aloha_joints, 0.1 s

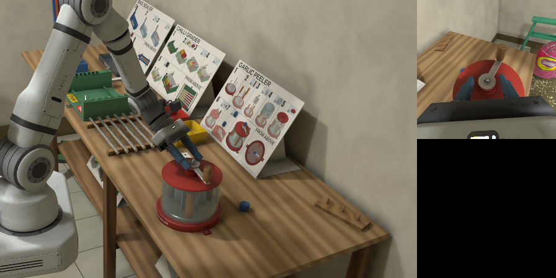R joints -32 23 129 -77 55 -35, 510 72 176, 51 -62 -59, -76 -65 2, 54. Torso joints 498. Camera 57 -1136 933, 34 82 -47, 94 -33 9
[-0.561, 0.409, 2.259, -1.352, 0.961, -0.606, 0.49, 0.498]

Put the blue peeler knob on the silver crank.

[-0.576, 0.390, 2.261, -1.329, 0.972, -0.622, 0.49, 0.498]
